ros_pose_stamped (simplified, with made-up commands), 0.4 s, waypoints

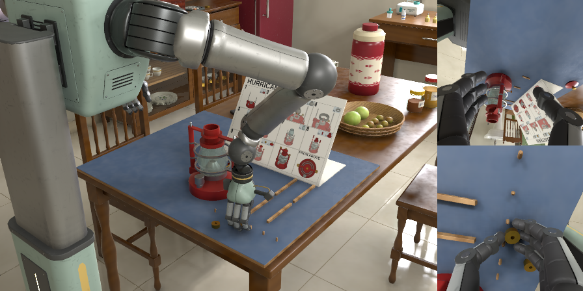R 353 -226 31, 0 0 -100, -97 -24 0, 21, tips 0 -17 144, 23 13 144, 0 22 147, -23 12 145. L 428 272 265, 13 -36 -93, 94 35 0, 78, tips 0 48 145, 23 -47 147, 0 -47 147, -23 -46 147. Base. Camera -575 -951 863, 68 59 -44, 65 -76 -3
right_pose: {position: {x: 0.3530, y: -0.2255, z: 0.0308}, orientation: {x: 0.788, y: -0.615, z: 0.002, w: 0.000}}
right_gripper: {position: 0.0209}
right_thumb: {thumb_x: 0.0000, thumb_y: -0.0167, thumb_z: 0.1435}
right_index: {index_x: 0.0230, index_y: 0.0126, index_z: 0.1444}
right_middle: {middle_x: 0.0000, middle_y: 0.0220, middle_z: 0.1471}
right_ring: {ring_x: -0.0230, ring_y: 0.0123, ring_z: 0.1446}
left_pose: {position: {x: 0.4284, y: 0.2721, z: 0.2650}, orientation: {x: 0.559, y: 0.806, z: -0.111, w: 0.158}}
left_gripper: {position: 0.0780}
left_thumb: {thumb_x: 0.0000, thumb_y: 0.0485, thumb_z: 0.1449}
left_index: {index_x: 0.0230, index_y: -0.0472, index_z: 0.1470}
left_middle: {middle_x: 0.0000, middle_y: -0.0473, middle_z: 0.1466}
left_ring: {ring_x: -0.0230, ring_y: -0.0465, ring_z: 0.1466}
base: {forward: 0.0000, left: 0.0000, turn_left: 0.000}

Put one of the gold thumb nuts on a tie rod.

right_pose: {position: {x: 0.3553, y: -0.2070, z: 0.0757}, orientation: {x: 0.828, y: -0.560, z: 0.001, w: 0.001}}
right_gripper: {position: 0.0060}
right_thumb: {thumb_x: 0.0000, thumb_y: -0.0137, thumb_z: 0.1427}
right_index: {index_x: 0.0230, index_y: 0.0145, index_z: 0.1454}
right_middle: {middle_x: 0.0000, middle_y: 0.0130, middle_z: 0.1452}
right_ring: {ring_x: -0.0230, ring_y: 0.0142, ring_z: 0.1456}
left_pose: {position: {x: 0.4284, y: 0.2720, z: 0.2650}, orientation: {x: 0.559, y: 0.806, z: -0.111, w: 0.158}}
left_gripper: {position: 0.0779}
left_thumb: {thumb_x: 0.0000, thumb_y: 0.0491, thumb_z: 0.1449}
left_index: {index_x: 0.0230, index_y: -0.0478, index_z: 0.1469}
left_middle: {middle_x: 0.0000, middle_y: -0.0469, middle_z: 0.1466}
left_ring: {ring_x: -0.0230, ring_y: -0.0465, ring_z: 0.1465}
base: {forward: -0.0002, left: 0.0000, turn_left: 0.000}
